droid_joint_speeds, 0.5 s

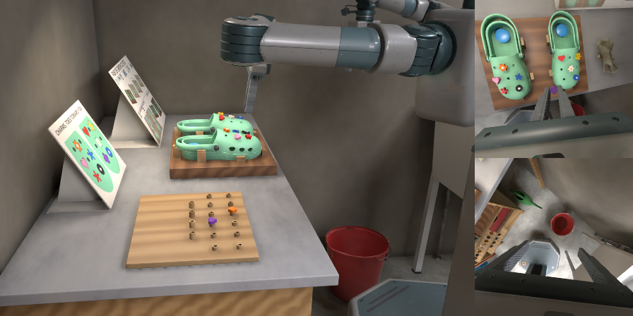R joints 99 33 -79 116 -76 101 -95, 507 -124 248, 0 0 -100, 0 -100 0, 128. L joints 101 70 -97 123 -96 83 -68, 538 384 159, 23 0 -97, 83 -52 19, 19. Torso joints 657. Base. Camera -581 1276 501, 75 -57 -34, -60 -80 0

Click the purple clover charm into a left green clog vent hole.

[0.00, 0.00, 0.00, 0.00, 0.00, 0.00, 0.00, 0.00, -0.07, -0.09, -0.01, -0.13, -0.06, -0.08, -0.03, 1.00, 0.001, 0.000, 0.000, 0.000]
